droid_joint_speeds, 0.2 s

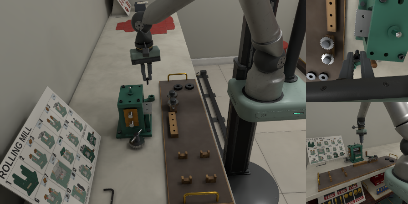R joints 58 24 -39 104 18 59 -115, 47 -485 216, 0 0 -100, 18 -98 0, 12. Torso joints 513. Base. Camera 973 -439 718, -83 -3 -56, 1 100 -7

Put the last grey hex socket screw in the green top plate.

[0.43, 0.18, 0.37, -0.40, -0.03, 0.13, -1.30, 1.00, 0.000, 0.000, 0.000, 0.00]
